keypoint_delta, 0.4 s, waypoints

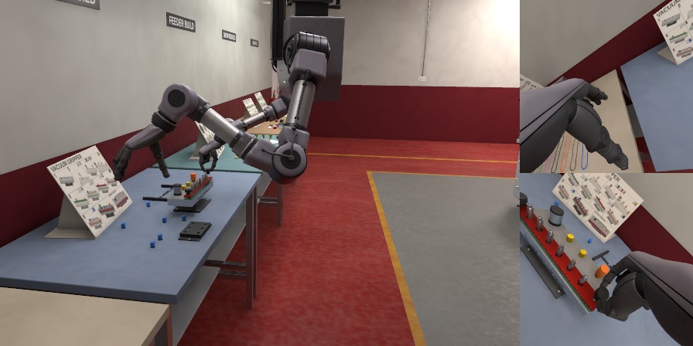R -241 478 1988, 0 100 0, -98 0 -18, 10, tips 15 29 124, 22 63 125, 5 45 62, -12 43 55, -28 40 51. L -303 279 1100, 0 100 0, 100 0 9, 96, tips 15 12 123, 26 -105 124, 5 -106 125, -16 -106 122, -40 -102 103. Base. Camera 615, 0 24 97, 100 -1 0

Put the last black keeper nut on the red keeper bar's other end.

R506500514476501477497497472t503516495i499484494m500500500r500499501l500500500 L500500500i500500500m500500500
